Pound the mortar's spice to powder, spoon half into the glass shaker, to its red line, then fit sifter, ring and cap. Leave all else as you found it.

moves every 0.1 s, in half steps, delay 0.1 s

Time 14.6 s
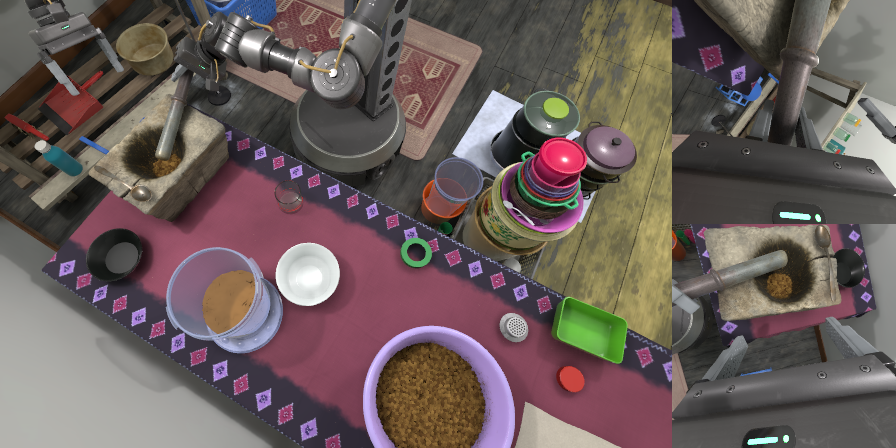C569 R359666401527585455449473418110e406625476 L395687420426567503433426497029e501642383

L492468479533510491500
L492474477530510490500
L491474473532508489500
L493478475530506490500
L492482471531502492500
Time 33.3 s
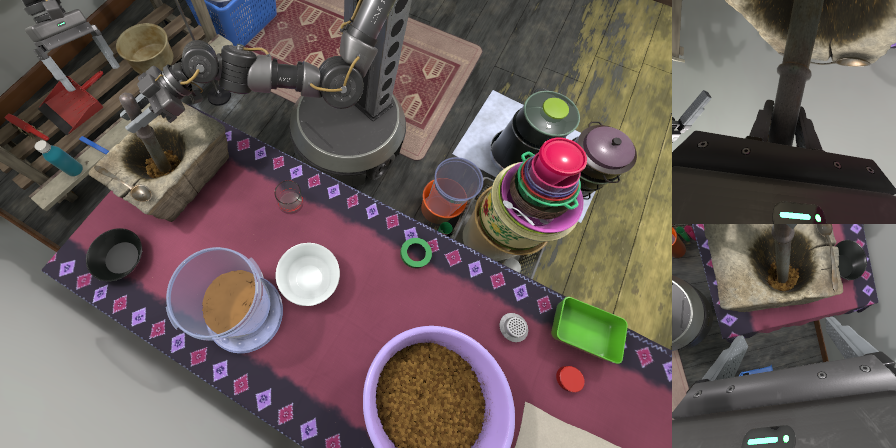C569 R354667405527585455449473418110e404627478 L380662372419536454550499413029e501665404

L499510511
L478678489
L474696488
L484494525
L495312568e438448492
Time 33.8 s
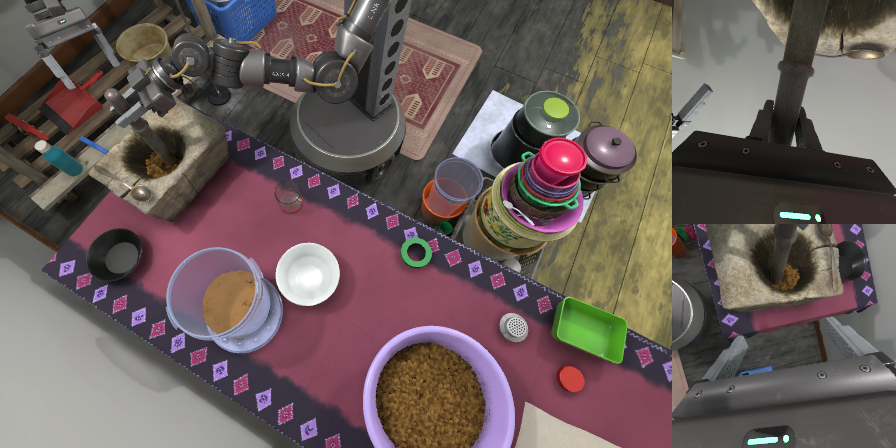C569 R355667405527585455449473418110e404627478 L377666372418534453550500413030e499664405

L498310583e440450493
L505460548e484488500
L506654478e540540512
L512684428e551542505
L508512446e505494488
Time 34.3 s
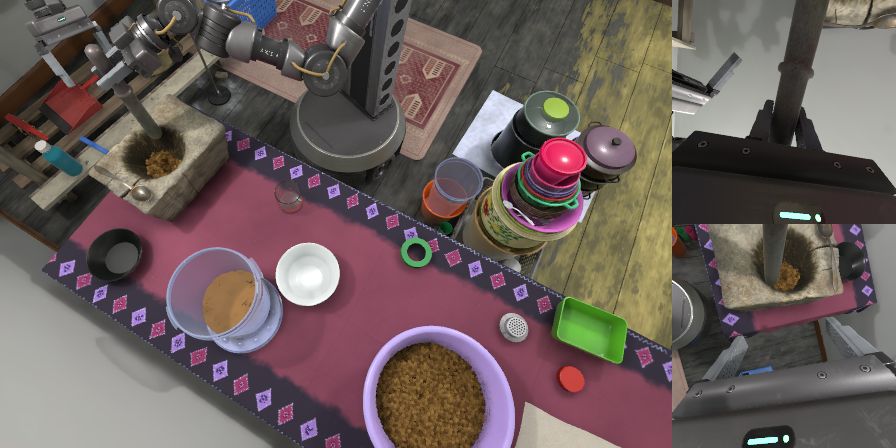C569 R355666407527585454449472418110e404627478 L375651381418534453550499413029e494660404

L495310491e448440477
L490312517
L499464513
L504662482
L500692463
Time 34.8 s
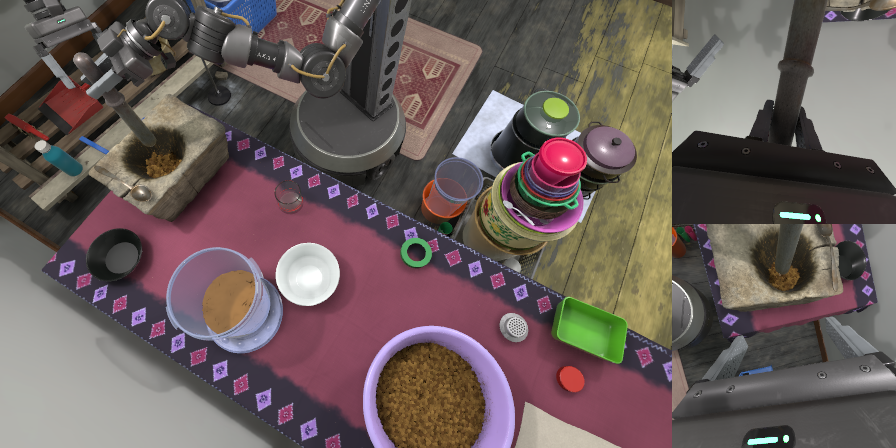C569 R355666407527585454449472418110e404627478 L375643375419535454549500413029e492657402

L476514481e474480503
L447316520e412414488
L439312543
L470460533
L531654498
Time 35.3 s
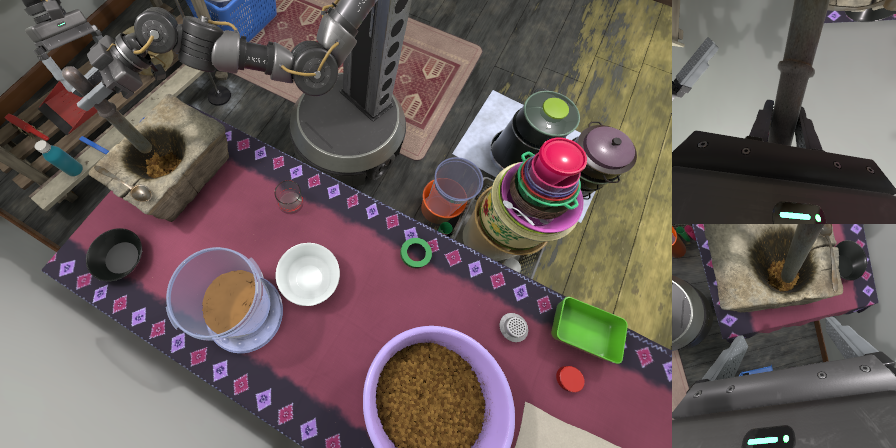C569 R355667405527585455449473418110e404627478 L366642373418535454549500413029e485651403

L568682469
L558506470e540516479
L516310491e470444467
L495308505e450436476
L503468510e489488497
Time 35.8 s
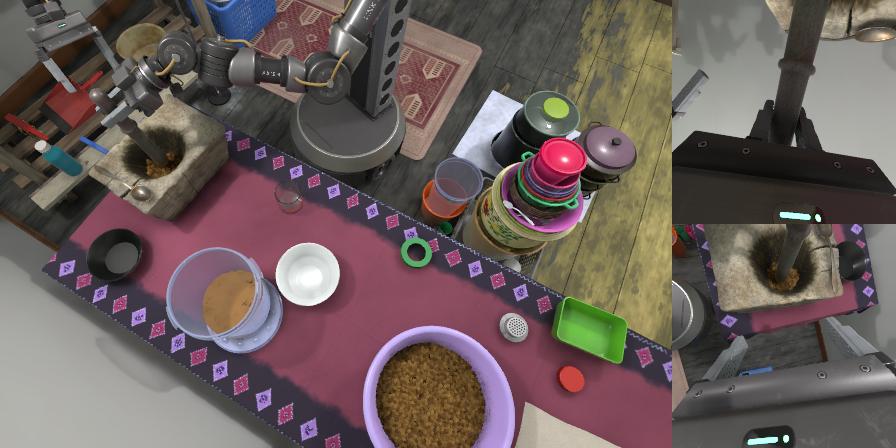C569 R355667404527585456449473418110e404627477 L373650368419535454550500413029e492656401

L523666492e546554517
L530698471e554558517
L506512459e493486489
L467312461e427408468
L452314467e417400475
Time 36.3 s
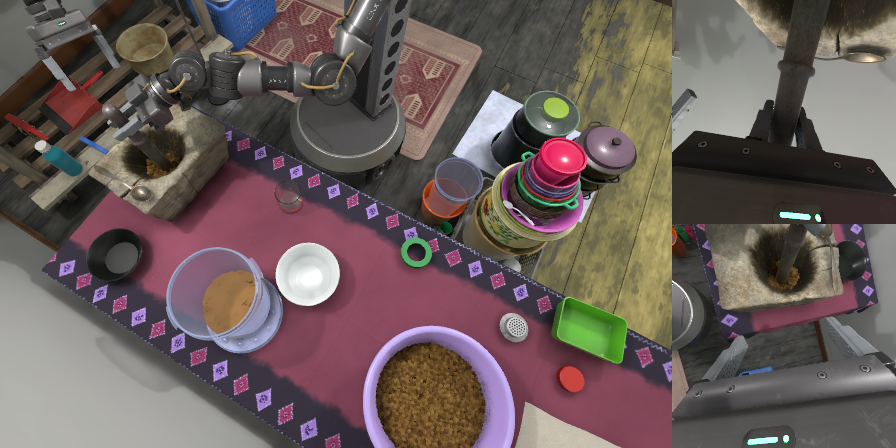C569 R355667404527585455449473418110e404627478 L375664365419536454549501413029e496660401

L473460491e461460500
L523658523e536560528
L556684539e567590532
L551502530e531530500
L525308508e476452471
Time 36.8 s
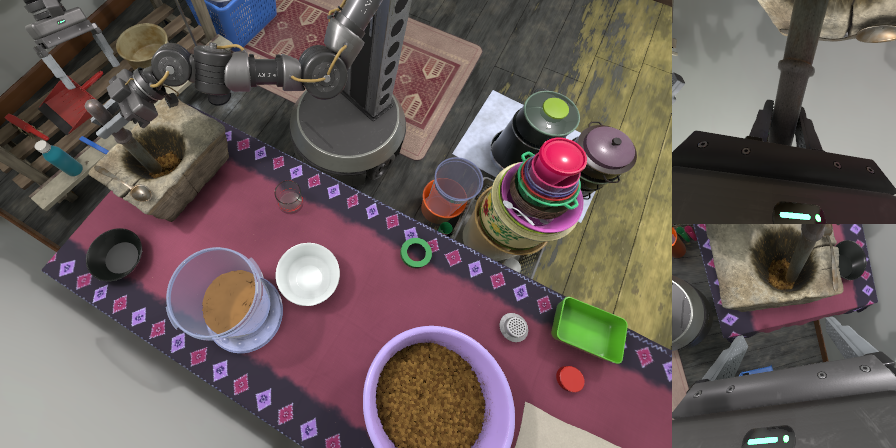C569 R355667405527585455449473418110e404627478 L372666365419536454549500413029e494659402

L508316498
L512466507
L523666517
L532694520
L522502521e509508502
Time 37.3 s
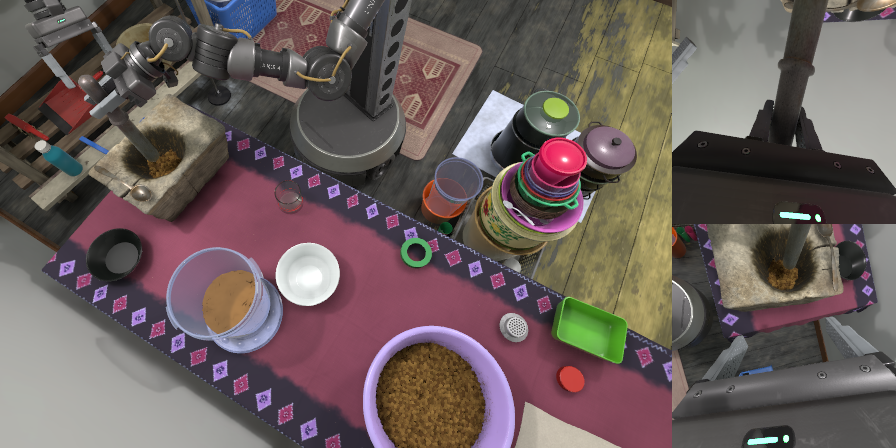C569 R355666406527585455449473418110e404627478 L376653367418535454549500413029e496658400

L507304517e452442476
L499306513e444440478
L503412512e469470494
L505486505
hold
